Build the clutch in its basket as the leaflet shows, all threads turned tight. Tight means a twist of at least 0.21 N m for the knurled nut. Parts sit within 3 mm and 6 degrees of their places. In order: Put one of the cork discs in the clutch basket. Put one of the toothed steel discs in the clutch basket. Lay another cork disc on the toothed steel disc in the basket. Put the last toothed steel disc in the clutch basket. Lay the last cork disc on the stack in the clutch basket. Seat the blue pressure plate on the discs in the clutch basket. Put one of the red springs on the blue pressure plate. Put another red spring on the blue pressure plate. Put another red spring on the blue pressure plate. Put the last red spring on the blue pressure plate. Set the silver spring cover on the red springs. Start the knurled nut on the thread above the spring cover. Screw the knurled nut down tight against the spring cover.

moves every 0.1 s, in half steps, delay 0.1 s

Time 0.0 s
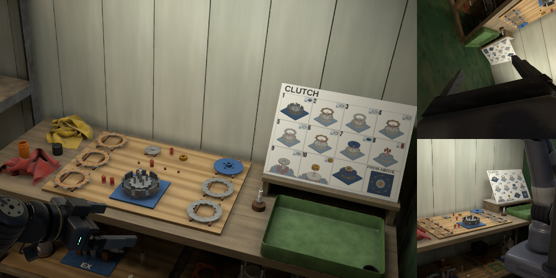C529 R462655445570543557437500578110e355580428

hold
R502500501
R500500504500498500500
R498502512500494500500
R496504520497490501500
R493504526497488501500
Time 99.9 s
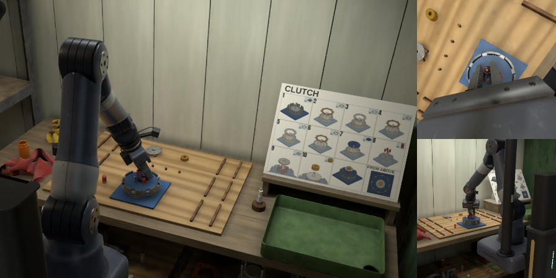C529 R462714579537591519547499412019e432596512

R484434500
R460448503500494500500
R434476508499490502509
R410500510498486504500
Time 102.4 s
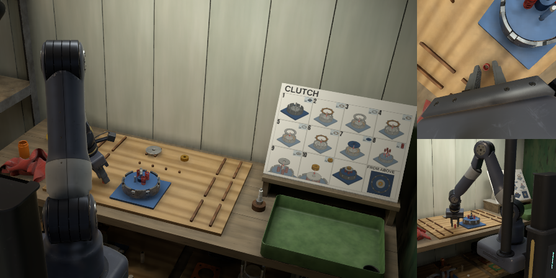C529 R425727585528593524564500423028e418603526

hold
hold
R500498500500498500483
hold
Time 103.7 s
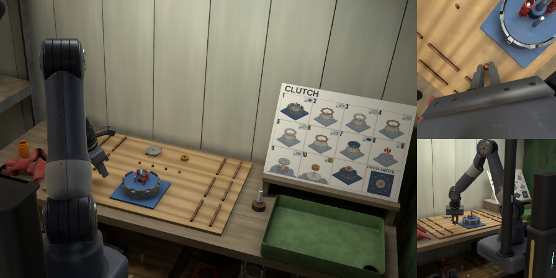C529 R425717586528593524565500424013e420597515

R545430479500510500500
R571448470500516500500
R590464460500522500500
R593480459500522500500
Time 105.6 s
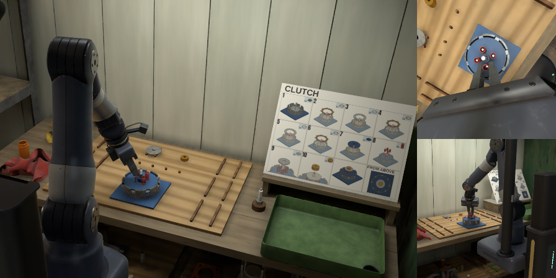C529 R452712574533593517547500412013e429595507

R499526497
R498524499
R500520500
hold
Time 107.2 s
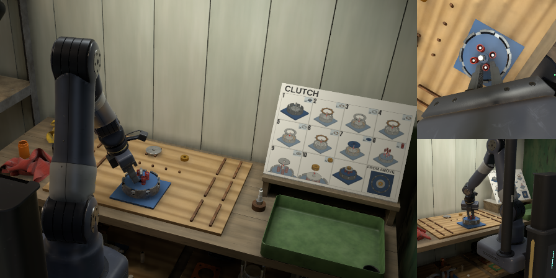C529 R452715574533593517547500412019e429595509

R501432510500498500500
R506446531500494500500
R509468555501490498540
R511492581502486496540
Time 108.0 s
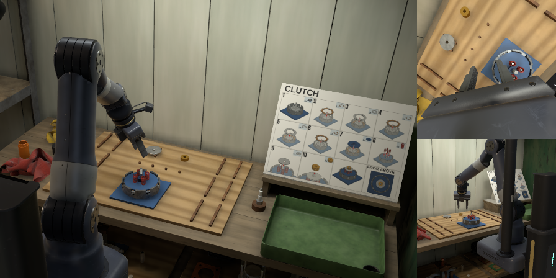C529 R455705600532592524560500420055e431600522

R513528602504482497500
R513528601504484497500
R513530601504484497500
R511532588504484497500
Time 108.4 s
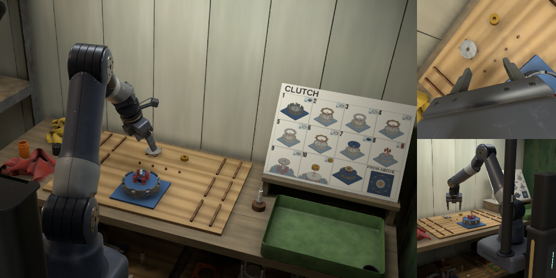C529 R457712625530591529570500429074e433611538

R509534571504486497500
R505532549504490497500
R504530530503494499500
R500516512
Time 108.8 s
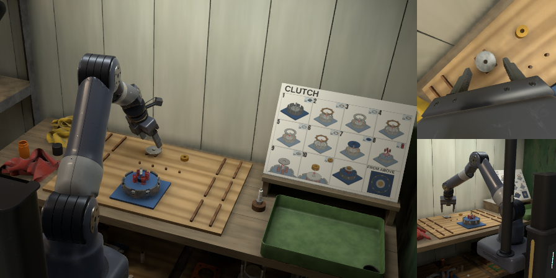C529 R458719636529590533575500434074e434619548

hold
hold
hold
R501498498
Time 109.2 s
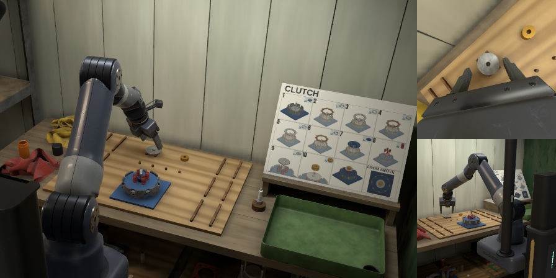C529 R458721637528590533576500435074e434620548

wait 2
R508508502501498498500
R512520507
R513526509
R511526506
R508520502
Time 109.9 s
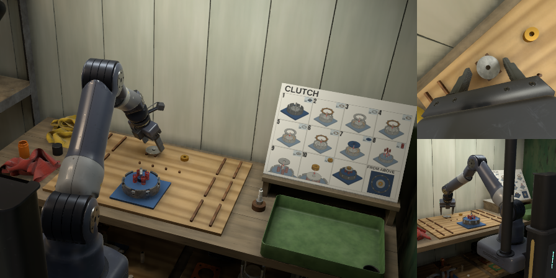C529 R461726639529590534576500435074e436624551

R503510499
hold
R499500497
hold
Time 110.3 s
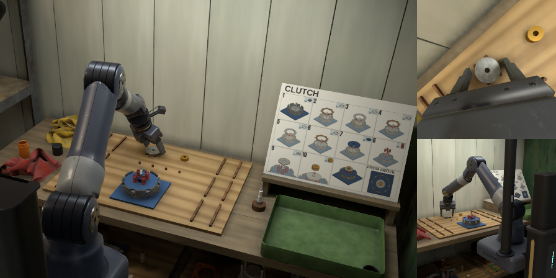C529 R461727639529590534576500435074e436624552

R501498498500500500480
hold
hold
hold
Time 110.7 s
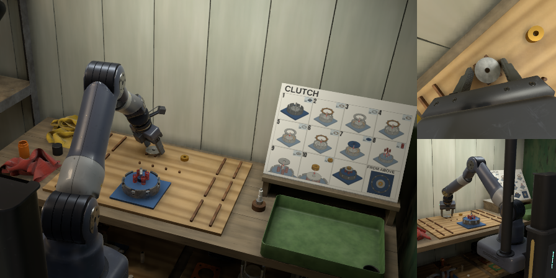C529 R461728639529590534576500435058e436625552

hold
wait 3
R501482498
R500464496
R500444488
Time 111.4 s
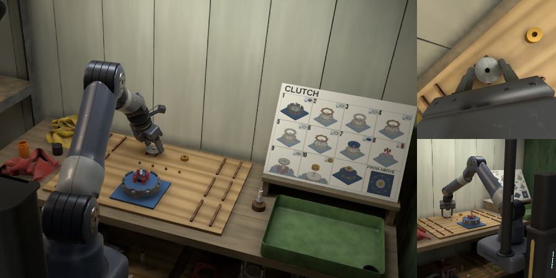C529 R461724639529590534576500435058e436623551

R500436475
R497440451
R496456427
R495466413
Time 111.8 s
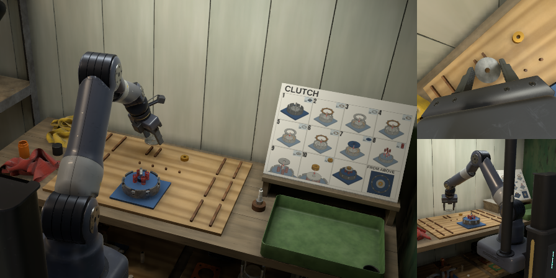C529 R461712630529589534576500435058e435612540

R494470406
R493472400
R492472398
R493472400
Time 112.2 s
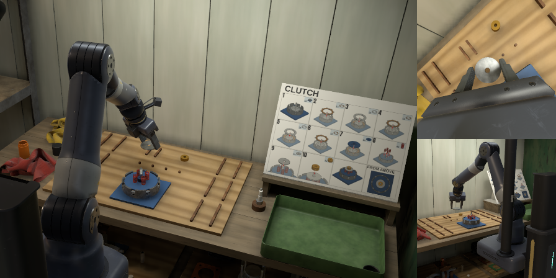C529 R459706609529589534576500435058e433601523

R494474399
R493480396
R495488401
R496496416
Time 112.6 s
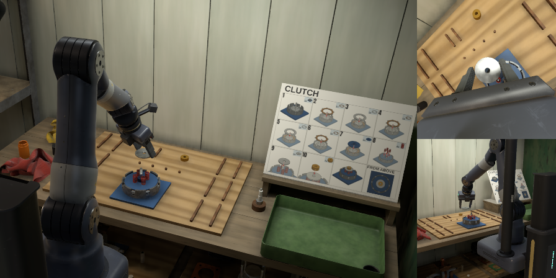C529 R458702587529589534576500436058e431594504

R495504434
R497514460
R499520481
R501516494
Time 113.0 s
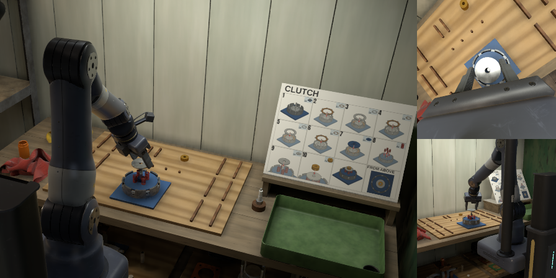C529 R457705577529590534576500435058e430593499

hold
hold
R500498500
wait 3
R502504501
R501512503
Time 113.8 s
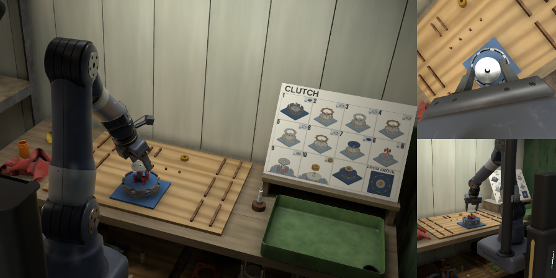C529 R457706577529590534576500435058e430593500

R501520503
R500524500
R499524497
R499520497
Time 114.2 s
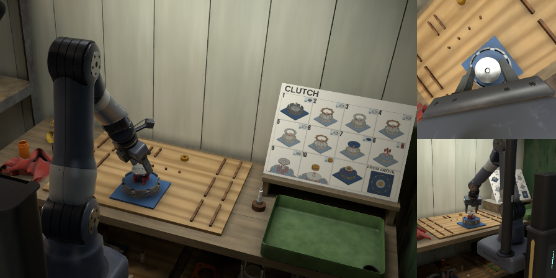C529 R457710578529590534576500435058e431594504

hold
R500502500
hold
hold
R501500498500500500510
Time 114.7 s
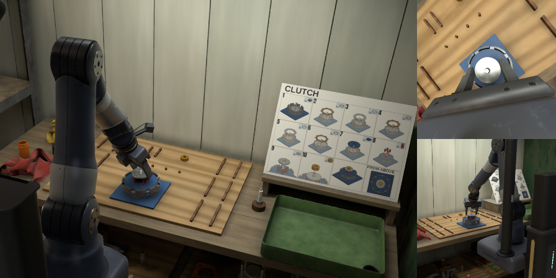C529 R457712578529590534576500435058e431594506

R501500498500500500508
hold
hold
hold
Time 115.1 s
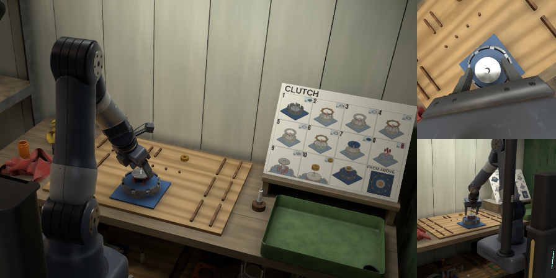C529 R457713578529590534576500435066e431594506

hold
R500480500
R502462501500498500500
R507454508500496500500
R513456518497492501500
R519470531491480500500
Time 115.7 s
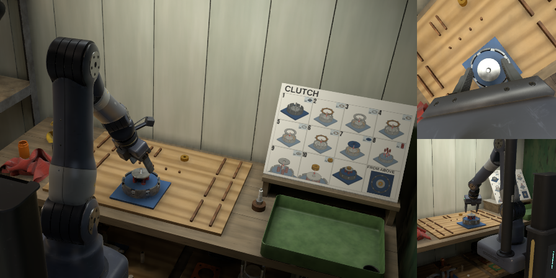C529 R458705579528590534578500437066e431593500

R525486541488470500500
R531500551486468501500
R533506552487470500478
R529510548488470500500
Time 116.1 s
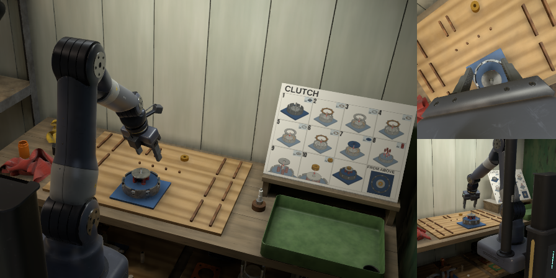C529 R464703590520593530590495457066e435595509

R525512541488468500500
R527514542487468500500
R531518547486466501500
R533520552486466501500
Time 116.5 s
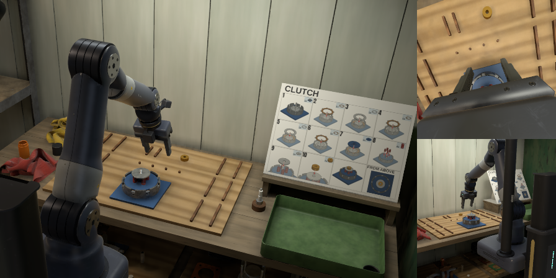C529 R469706599513596525597493478055e441601521

R533522552486466501500
R533522552486466501500
R535520553486464501500
R533520552487464500500
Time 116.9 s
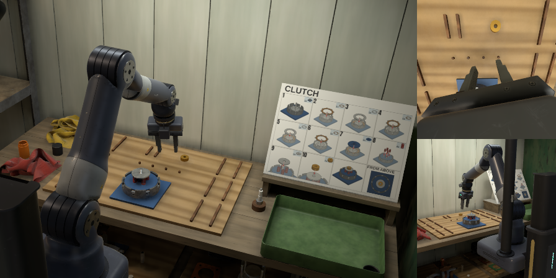C529 R477711612505599516599494508044e448611535

R534520550487466500500
R531518547487466502500
R529518543487468502500
R526522537488472500500
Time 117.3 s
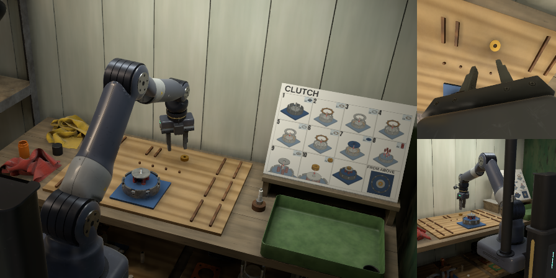C529 R484715623501600506594497534044e454624547

R520524529491476500500
R517528523494482499500
R513528518496486500500
R506518510
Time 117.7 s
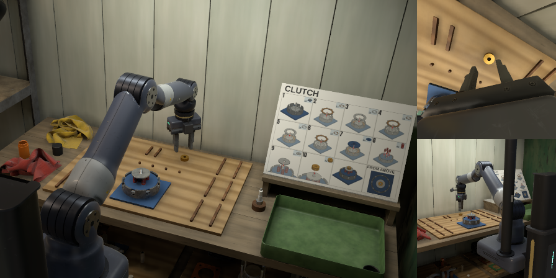C529 R488722629500600500588500547044e457636554

R503506504500498500500
R500498500
hold
R499498497
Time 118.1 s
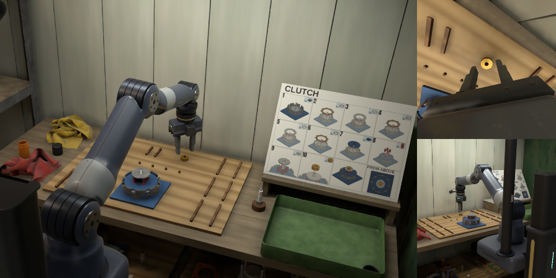C529 R488723630500600500588500548044e457637555

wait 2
R502510496
R502522496
R500528496
R500526496
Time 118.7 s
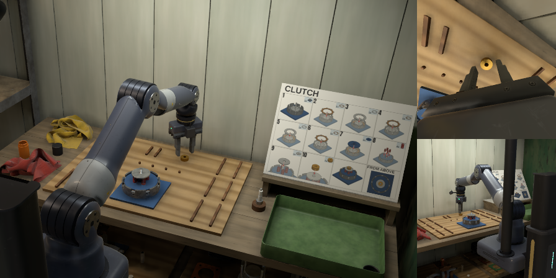C529 R488726629500600500588500548044e458638556

R500520496
R501512498
hold
hold
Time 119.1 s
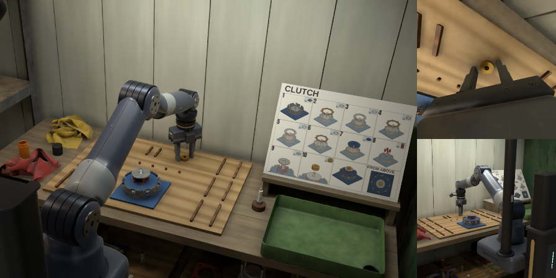C529 R488730629500600500588500548044e458639556

R499498497500500500479
hold
hold
hold
